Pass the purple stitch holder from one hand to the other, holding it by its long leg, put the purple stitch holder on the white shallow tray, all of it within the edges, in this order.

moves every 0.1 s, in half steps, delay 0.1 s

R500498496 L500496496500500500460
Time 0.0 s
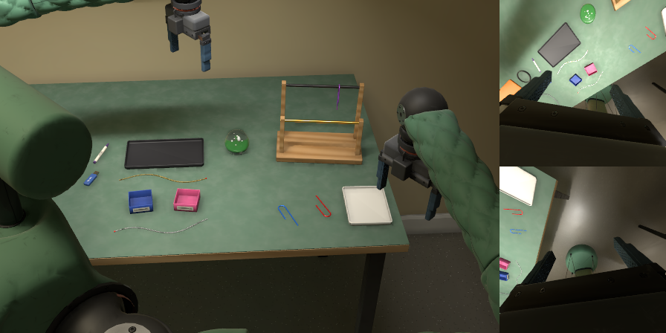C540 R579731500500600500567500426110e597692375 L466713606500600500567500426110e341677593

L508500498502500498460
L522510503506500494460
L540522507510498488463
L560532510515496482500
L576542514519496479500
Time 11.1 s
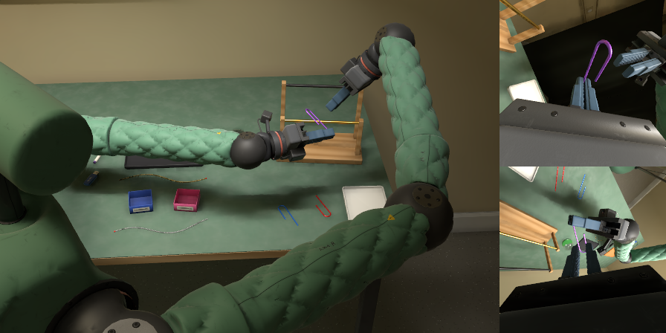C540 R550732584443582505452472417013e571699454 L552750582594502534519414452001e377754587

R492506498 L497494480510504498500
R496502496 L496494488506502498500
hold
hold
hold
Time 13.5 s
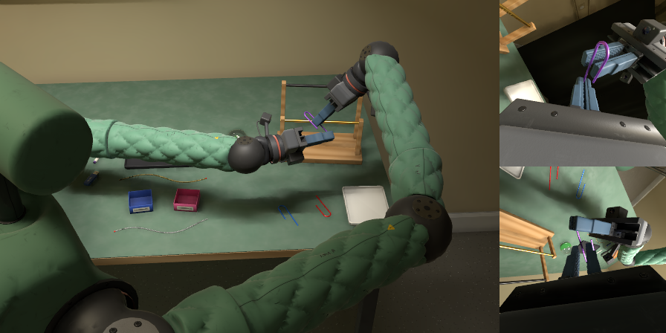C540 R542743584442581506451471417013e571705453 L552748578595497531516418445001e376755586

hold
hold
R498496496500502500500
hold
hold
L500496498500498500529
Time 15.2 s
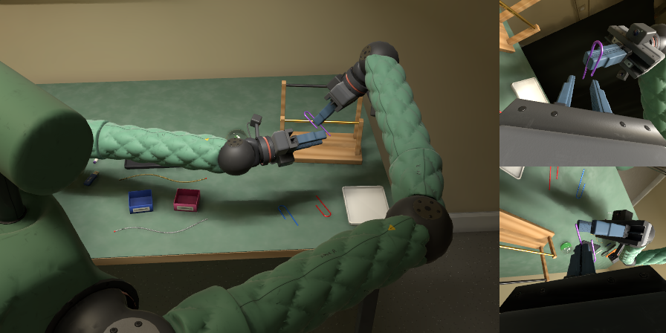C540 R542743584442581506451471418002e571705453 L544748576595497532516418445030e369754586

R524530493496508488500 L454486513
R538546489495512482500 L467488517
R546558487495514478500e496504506 L484492512
R555570484493516474500e498500502 L494494504
R559572482491518472500 L498494498502500500500
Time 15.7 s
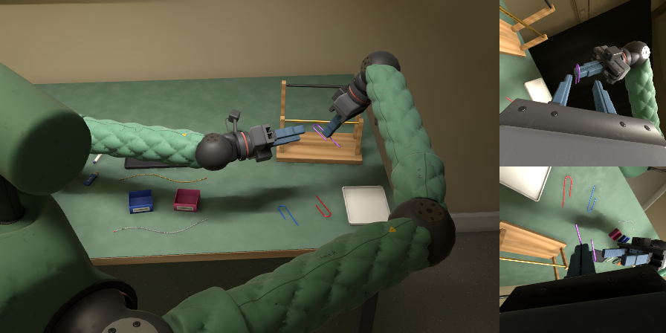C540 R550754583454588507441475423002e573705451 L533747579595498531516418445040e357750586

R561574484491518472500
R560572486493518470500
R561576482491520470500 L500498498
R559574482491520470500e485510518
R559572482491518470500e481510525 Le508498500
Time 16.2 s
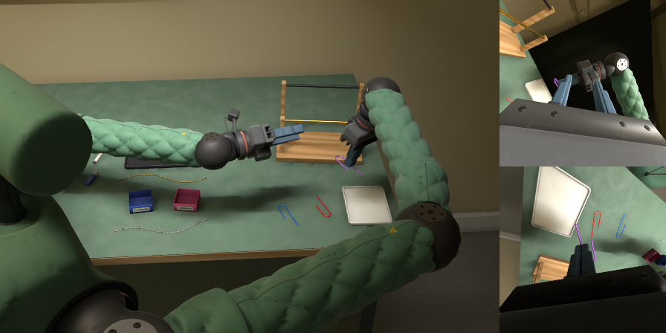C540 R566774579479598505424487436002e574706449 L532746579595497531516418445040e356750586

R548562485495514476500e481518525
R532556489496510484500e479526527
R520552491496506488500
R512546494498504492500
R506542494
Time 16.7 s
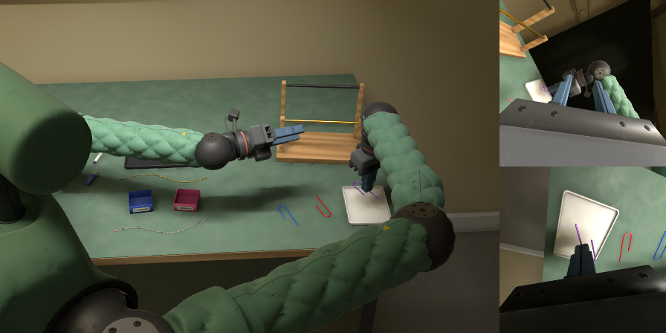C540 R577792576498600500416499446002e572708451 L532746579595497531516418445040e356749586

R502534496
R500522496
hold
hold
R498496498 L500496496
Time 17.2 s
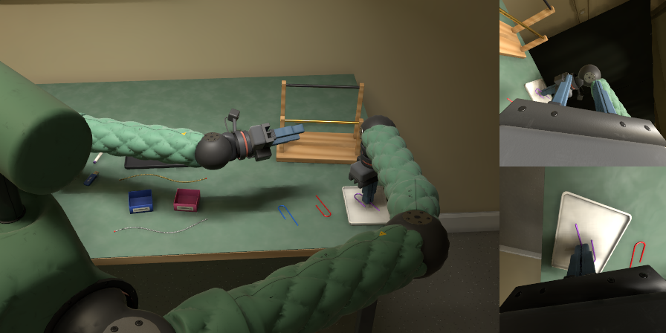C540 R578800576500600500415500447002e571713452 L532746579595497531516418445040e356749587

hold
hold
R500506498
R500514498500500500513
hold
hold
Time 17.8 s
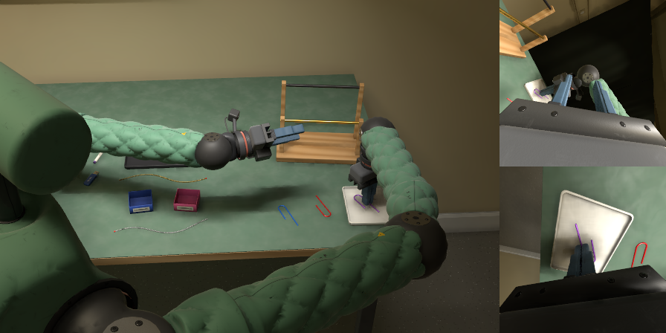C540 R578802576500600500415500447002e571714452 L532746579595497531516418445040e357750586

R500496496
hold
hold
R498494498
R498484498
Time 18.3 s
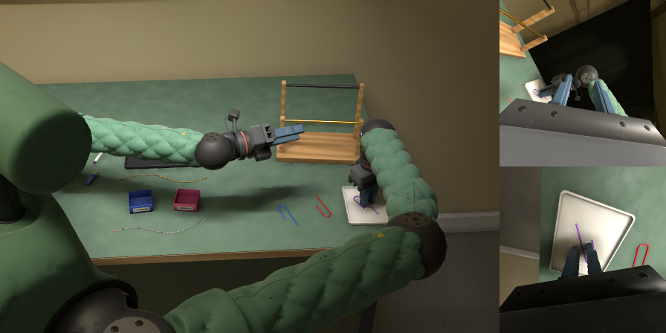C540 R578803576500600500415500447015e571714452 L532746579595497531516418445040e357749587

R498472496500500500536e489492518
R498456492
R492442486
R489432476
R483426467
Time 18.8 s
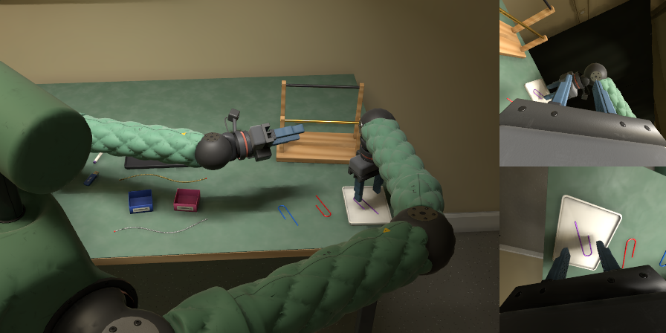C540 R577793574500600500415500447051e573709450 L532746579595497531516418445040e357749586

R483434467e512470484
R485442472
R489458480
R492472486
R496486492
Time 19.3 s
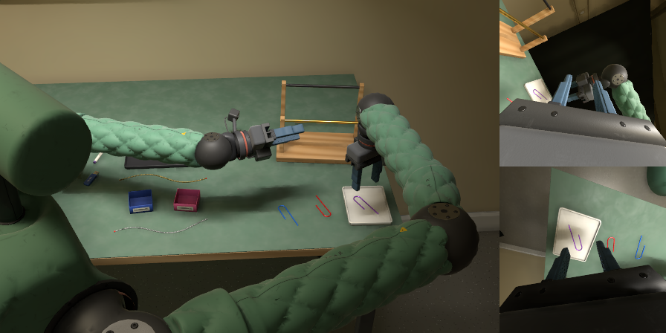C540 R573779568500600500415500447051e579699442 L532746579595497531516418445040e356750587

R498492496
hold
hold
hold
hold
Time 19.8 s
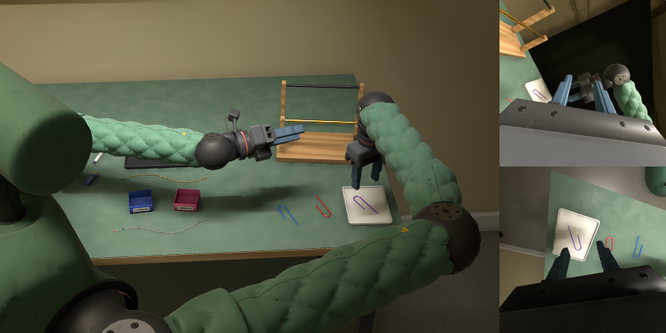C540 R573778567500600500415500447051e579699442 L533746579595497531516418445040e357750587

hold
hold
hold
hold
hold
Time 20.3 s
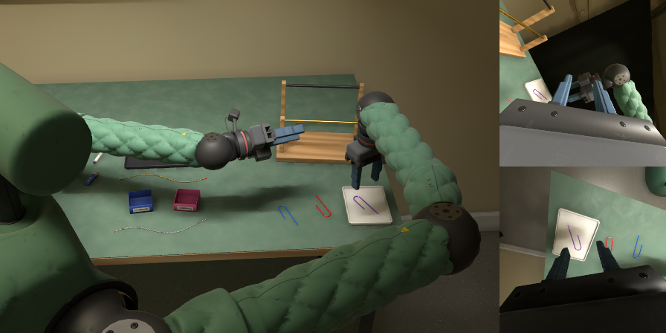C540 R573778567500600500415500447051e579699442 L532746579595497531516418445040e357750587

done
